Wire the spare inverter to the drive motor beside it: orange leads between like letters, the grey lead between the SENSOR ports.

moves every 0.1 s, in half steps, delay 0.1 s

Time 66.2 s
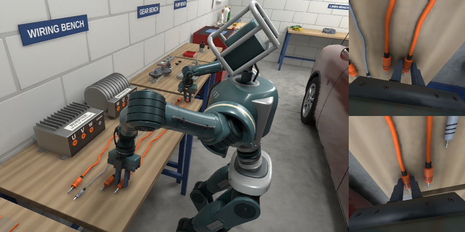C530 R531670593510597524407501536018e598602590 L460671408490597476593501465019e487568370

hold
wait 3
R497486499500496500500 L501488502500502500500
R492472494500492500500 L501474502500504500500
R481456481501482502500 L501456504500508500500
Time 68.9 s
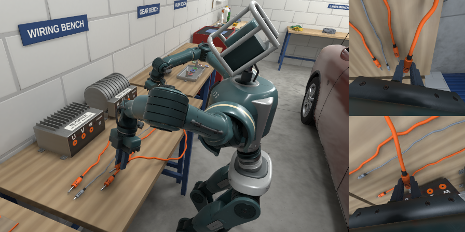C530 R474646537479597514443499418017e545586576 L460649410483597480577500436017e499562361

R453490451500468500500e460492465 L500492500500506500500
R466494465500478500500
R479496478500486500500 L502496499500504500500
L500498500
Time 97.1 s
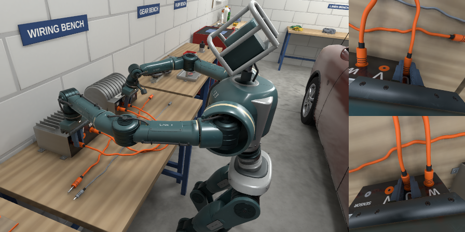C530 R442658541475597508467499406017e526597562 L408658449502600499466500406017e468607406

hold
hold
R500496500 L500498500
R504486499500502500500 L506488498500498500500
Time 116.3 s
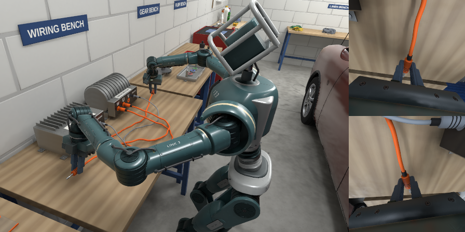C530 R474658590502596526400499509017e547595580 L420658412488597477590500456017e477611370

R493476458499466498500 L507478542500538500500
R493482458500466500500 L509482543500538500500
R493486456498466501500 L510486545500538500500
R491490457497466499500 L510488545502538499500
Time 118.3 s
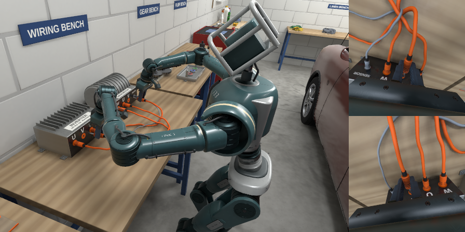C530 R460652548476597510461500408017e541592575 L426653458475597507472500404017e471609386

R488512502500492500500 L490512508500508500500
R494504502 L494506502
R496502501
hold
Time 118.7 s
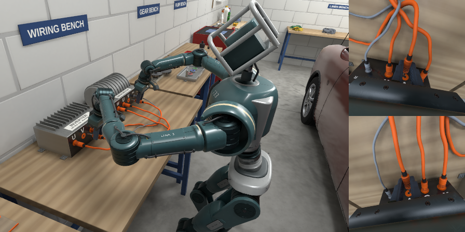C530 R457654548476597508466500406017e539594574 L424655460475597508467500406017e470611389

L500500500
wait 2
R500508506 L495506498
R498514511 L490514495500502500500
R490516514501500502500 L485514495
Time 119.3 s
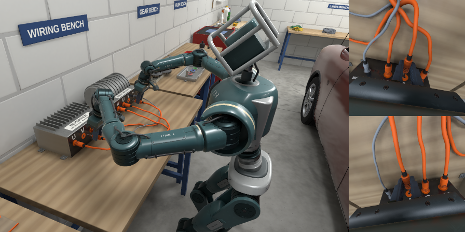C530 R457656549476597509466500406017e539594574 L423656459475597508467500406017e470611389

R485512512 L482510498
R484506508 L482506502
R483500506 L482502504
R480498505 L481500507
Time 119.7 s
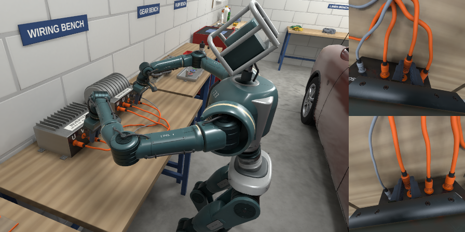C530 R454658551475596509466500406017e538596573 L420658459476597509466500406017e470612390

R479500507 L477498508
R476500511 L476500509
R474500509 L474500509
R470500511 L468500511
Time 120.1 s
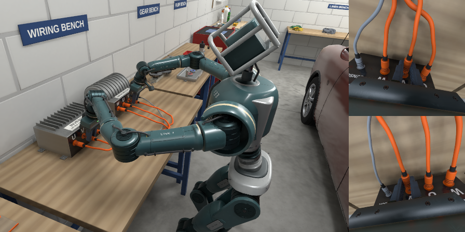C530 R450658553476597508466500406017e535596571 L416658461476597508466500406017e470612393

R470500511 L468500511
R467502514 L464502513e498490518
R465500515 L462502513
L474500509
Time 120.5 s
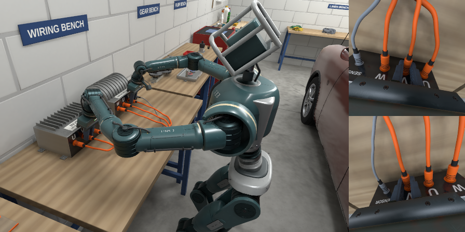C530 R447658554477597508466500406018e532597568 L412658462477597508466500406017e469611398

L479500507
hold
R480500509
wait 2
R493500505 L492500503
R504500501 L502500499
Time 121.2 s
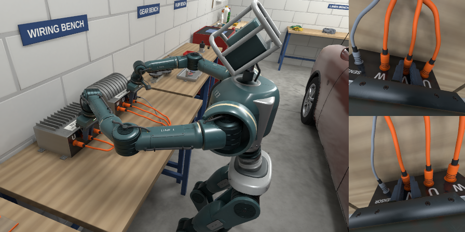C530 R447658554477597508466500406017e531598568 L412658462477597508466499406017e469611399

R508500499 L506500498
hold
hold
hold
hold
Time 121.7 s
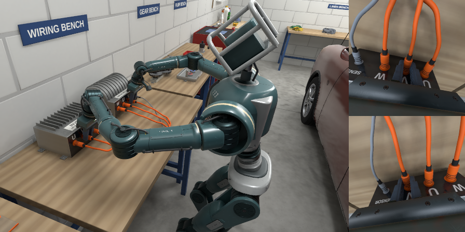C530 R447658554475596508466499406017e533597570 L412658462475596509466500406017e469611396

R502498499500500500500 B500500500
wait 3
R502498499500500500517 L504498499500500500517
hold
hold
L502500499
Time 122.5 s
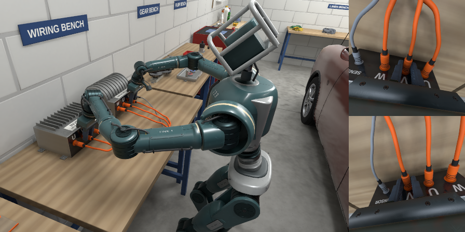C530 R447658554475596508466499406028e533597569 L412658462475596509466500406026e469611396

hold
hold
R502496499 L502498499
R506488498 L504488499
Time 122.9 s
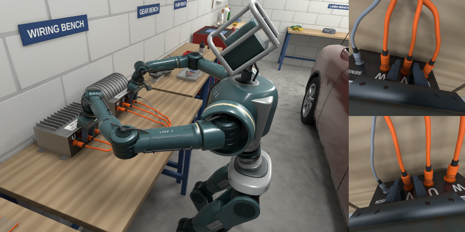C530 R447658554475596508466499406034e533597569 L413658462475596509466500406034e469611396

R512472498 L508472497
R517452494501500497500 L515450495
R528438490499500498512 L526438491500500500512
R543436484 L541436485
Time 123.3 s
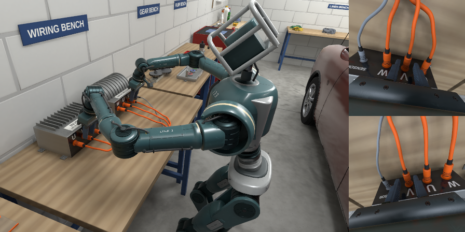C530 R449652553475596509466500406034e535594571 L414652461475596509466500406034e469609394

R557444482500502500531 L556444480500500500530
R563452475 L567450478
R567458474499500498530 L568460476499500498529e510482456
R566464476 L566464476
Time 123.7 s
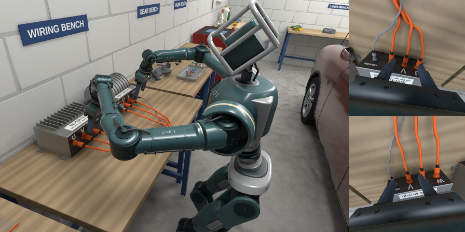C530 R460639549475596509466500406064e542588576 L426640457475596509466500406064e470605386

R556472480500500500517 L556472480500500500517
R540482486 L540482486
R523490492 L523490492
L510496499499500498500
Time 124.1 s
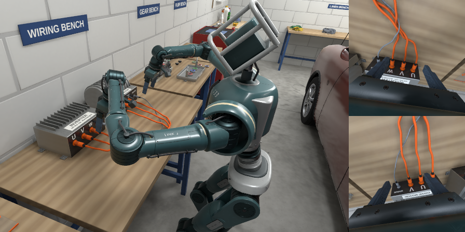C530 R472633545475596509466500406090e550585579 L437634453475596509466500406090e473602379

hold
R500500500
hold
hold
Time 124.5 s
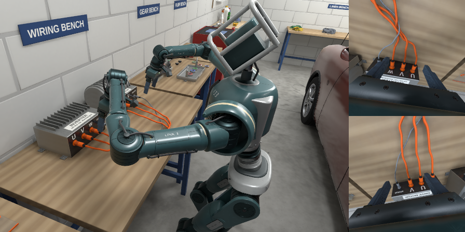C530 R473633544475596509466500406090e551585580 L439633453475596509466500406090e473602379

hold
hold
hold
hold
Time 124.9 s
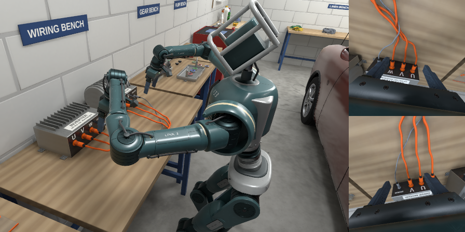C530 R473633544475596509466500406090e551585580 L439633453475596509466500406090e473602379

hold
hold
hold
hold
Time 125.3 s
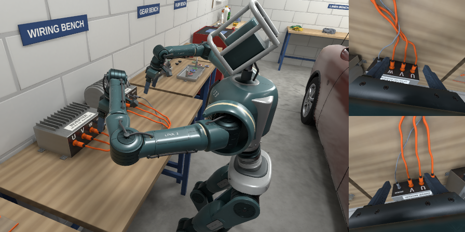C530 R473633544475596509466500406090e551585580 L439633453475596509466500406090e473602379

done
